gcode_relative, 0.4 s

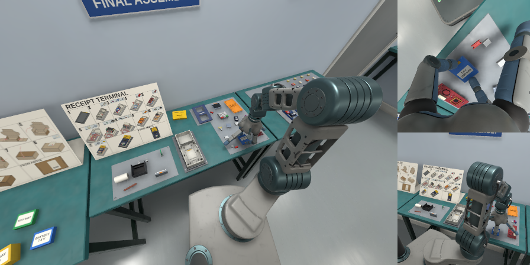R 434 -126 33, 0 0 -100, 94 33 0, 44, tips 0 -32 157, 124 0 138, 0 31 158, -124 0 138. Base. Camera 13 158 676, 59 -4 -81, -6 -100 0

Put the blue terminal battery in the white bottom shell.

G91 G1 X-0.2 Y-0.4 Z-0.2 A0.0 B0.0 C0.0 S25.8
M100 (thumb) 0.0 4.5 -0.4
M100 (middle) 0.0 -5.6 -0.2
